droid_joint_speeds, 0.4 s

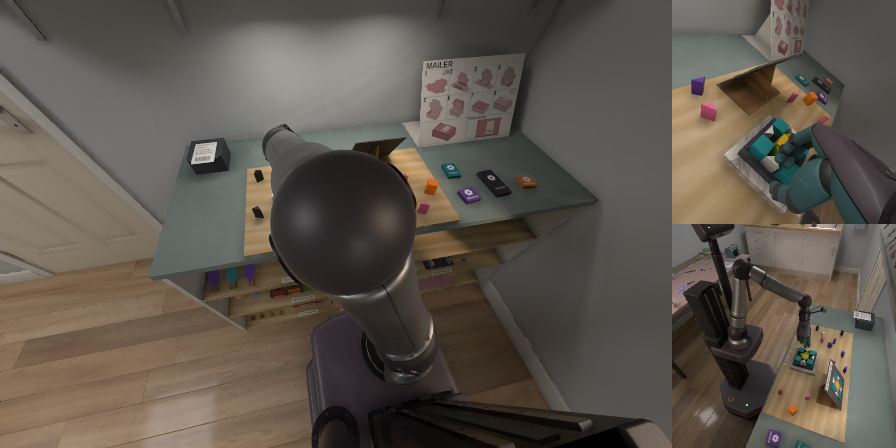R joints -69 20 -53 104 -24 64 108, 473 61 929, 9 2 -100, 21 -98 0, 23, tips 15 27 124, 24 66 126, 6 66 125, -10 40 66, -21 39 59. Torso joints 542. Base. Head -12 54. Camera 13 140 1418, 57 -12 -81, -20 -98 0

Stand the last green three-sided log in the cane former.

[-0.19, -0.48, 0.13, 0.36, -0.50, -0.49, -0.58, 0.75, 0.000, 0.000, 0.000, 0.000, 0.000, 0.000, 0.000, 0.000, 0.000, 0.000, 0.000, 0.000, 0.000, 0.000, 0.000, 0.000, 0.000, 0.000, 0.000, 0.00, 0.00]
